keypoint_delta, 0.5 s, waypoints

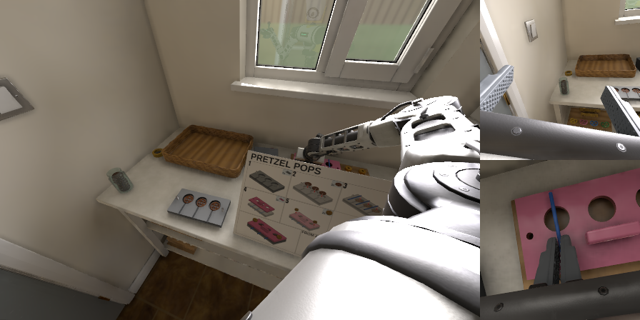R 317 533 577, 18 83 53, 95 0 -32, 4. L -518 151 -91, 6 7 100, 93 35 -8, 110. Base. Head -36 42. Camera 574, 0 67 74, 100 0 0

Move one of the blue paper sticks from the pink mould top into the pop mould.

R496464504496500501504500498 B500500500
